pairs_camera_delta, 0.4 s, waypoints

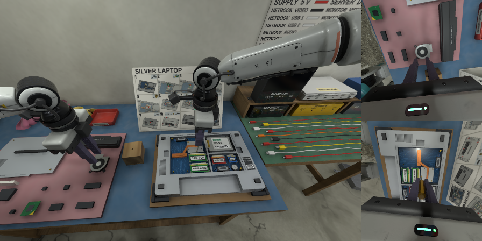R 66 73 493, 1 71 71, 6 -70 71, 17. L -307 125 468, 0 70 71, -5 -71 70, 26. Base. Head 0 45. Camera 1333, 0 -71 -71

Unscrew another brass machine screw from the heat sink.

R: position x=-1 y=+5 z=+5 rotation rx=+0.1 ry=-1.4 rz=-1.4 grip=-17 | L: position x=+0 y=+0 z=+0 grip=-1 | base forward=+0 left=+0 turn_left=+0.0
